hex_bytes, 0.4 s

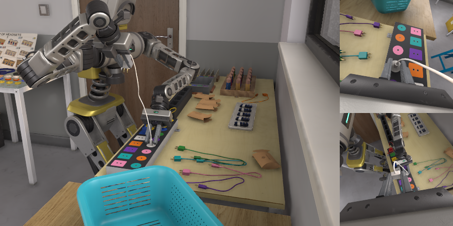R -145 216 1071, 25 76 59, 92 0 -38, 22. L -69 514 1118, -20 67 -71, -96 0 26, 22. Base. Camera 1320, 0 34 94, 100 0 0

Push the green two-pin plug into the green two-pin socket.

8227F78458167C07EDFFF81C808763800800800CC1800800800
